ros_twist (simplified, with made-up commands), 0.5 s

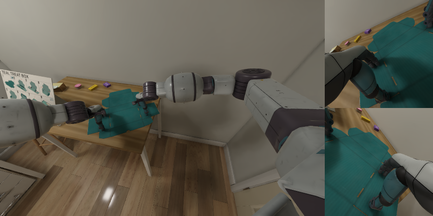R 758 -126 21, 1 0 -100, 99 12 1, 92, tips 22 1 153, 30 114 155, 6 114 155. L 752 148 21, 2 -1 -100, -100 9 -2, 95, tips 22 0 153, 30 -114 155, 6 -116 154. Base. Head -24 46. Camera 204 -33 586, 64 -28 -72, -40 -91 0

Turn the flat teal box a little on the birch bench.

right_twist: {linear: {x: -0.001, y: 0.000, z: 0.087}, angular: {x: 0.00, y: 0.00, z: 0.00}}
right_gripper: {position: 0.089}
right_thumb: {thumb_x: -0.001, thumb_y: -0.006, thumb_z: -0.002}
right_index: {index_x: 0.000, index_y: 0.003, index_z: 0.001}
right_middle: {middle_x: -0.001, middle_y: -0.001, middle_z: 0.000}
left_twist: {linear: {x: 0.000, y: 0.000, z: 0.088}, angular: {x: 0.00, y: 0.00, z: 0.00}}
left_gripper: {position: 0.094}
left_thumb: {thumb_x: -0.002, thumb_y: -0.006, thumb_z: 0.001}
left_index: {index_x: 0.000, index_y: 0.000, index_z: 0.000}
left_middle: {middle_x: 0.001, middle_y: 0.002, middle_z: 0.000}
cmd_vel: {linear: {x: 0.000, y: 0.000}, angular: {z: 0.000}}
head: {pan: 0.00, tilt: 0.00}
